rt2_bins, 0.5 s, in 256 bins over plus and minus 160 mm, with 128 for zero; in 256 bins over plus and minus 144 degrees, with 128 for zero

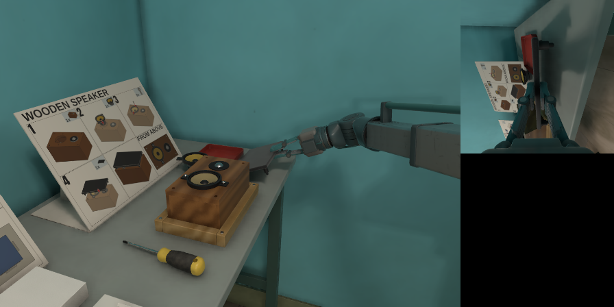R 656 -625 69, 91 0 -41, -41 0 -91, 9. Base. Camera 438 286 466, 34 -85 -40, -93 -37 -1

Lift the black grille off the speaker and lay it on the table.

0 120 128 106 128 128 128 183 128 128 128
